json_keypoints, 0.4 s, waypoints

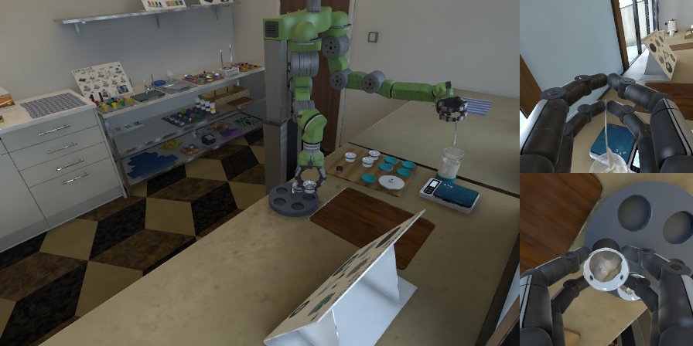R 267 -519 83, 4 -9 -99, -92 -38 0, 32, tips 19 -24 146, 18 23 146, -18 24 146, -18 -25 146. L 679 -110 294, 29 -96 0, -92 -28 -26, 0, tips 18 7 146, 18 -6 146, -18 -7 146, -18 8 147. Base. Camera 630 -1421 759, -46 71 -54, 85 52 -5
{"right": {"points": [262.2, -507.5, 202.5, 290.5, -508.8, 83.1, 242.8, -528.6, 83.2], "thumb": [19.0, -24.1, 145.6], "index": [18.4, 23.5, 146.1], "middle": [-18.4, 24.4, 145.8], "ring": [-18.4, -24.6, 146.0]}, "left": {"points": [644.8, 5.0, 294.0, 670.0, -112.7, 291.3, 688.5, -107.2, 296.6], "thumb": [18.4, 7.1, 146.0], "index": [18.4, -6.2, 145.5], "middle": [-18.4, -7.2, 146.1], "ring": [-18.4, 7.6, 146.5]}, "base": [0.0, 0.0, 0.000]}

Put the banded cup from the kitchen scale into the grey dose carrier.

{"right": {"points": [263.4, -508.4, 175.4, 284.8, -512.3, 55.9, 250.6, -526.6, 56.0], "thumb": [18.8, -19.9, 144.4], "index": [18.4, 16.5, 144.6], "middle": [-18.4, 16.5, 143.4], "ring": [-18.4, -15.2, 143.6]}, "left": {"points": [644.7, 4.9, 294.0, 669.8, -112.8, 291.4, 688.3, -107.3, 296.7], "thumb": [18.4, 5.9, 144.7], "index": [18.4, -3.1, 144.3], "middle": [-18.4, -2.9, 144.3], "ring": [-18.4, 3.2, 144.9]}, "base": [0.0, -0.1, 0.000]}
